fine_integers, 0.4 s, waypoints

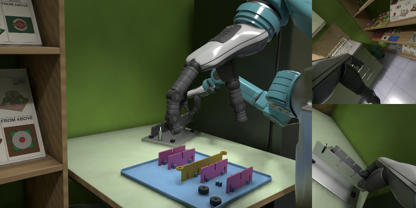R 73 -812 102, 2 -16 -99, 51 -85 15, 0, tips 15 39 124, 22 52 126, 4 54 125. L 542 6 294, 0 0 -100, -100 0 0, 96, tips 15 12 123, 21 -106 124, 4 -106 125. Base. Camera 809 391 400, -42 -89 -18, -91 42 3
7303,-81206,10227,28765,7865,-318,0,1511,3862,12408,2177,5170,12559,377,5383,12453,54222,557,29426,22222,-22207,-76,9600,1521,1199,12310,2116,-10568,12423,409,-10623,12529,0,0,0

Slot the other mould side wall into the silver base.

7347,-81205,7846,28747,7887,-306,43,1642,5372,11820,2012,4109,12122,408,5054,12302,54228,559,29421,22222,-22206,-75,9600,1521,1199,12310,2116,-10568,12423,409,-10623,12529,-4,1,6
